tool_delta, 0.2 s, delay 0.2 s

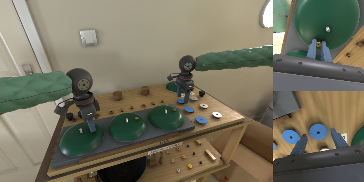R 256 403 640, 0 100 0, -19 0 98, 67. L -201 370 387, 0 100 0, -51 0 86, 14. Base. Camera 455, -2 47 88, 100 4 0

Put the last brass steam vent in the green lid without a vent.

R500500500 L500500501500500500510
